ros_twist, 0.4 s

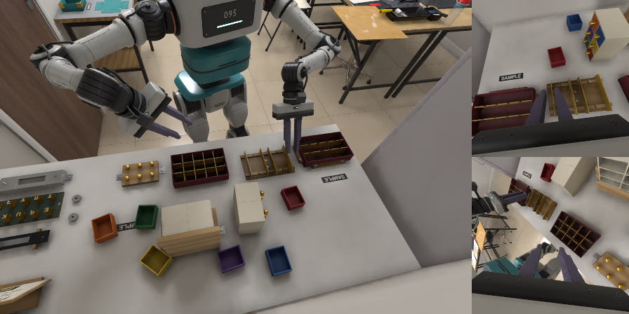R 399 -308 222, -5 57 -82, 8 -82 -57, 44. L 558 26 85, 52 -17 -84, -32 -95 0, 22. Base. Camera 852 -423 744, -46 32 -83, 52 85 5

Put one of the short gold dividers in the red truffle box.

right_twist: {linear: {x: 0.000, y: 0.000, z: 0.000}, angular: {x: 0.00, y: 0.00, z: 0.00}}
right_gripper: {position: 0.044}
left_twist: {linear: {x: -0.003, y: -0.007, z: -0.014}, angular: {x: 0.00, y: -0.01, z: -0.02}}
left_gripper: {position: 0.022}
cmd_vel: {linear: {x: 0.000, y: 0.000}, angular: {z: 0.000}}
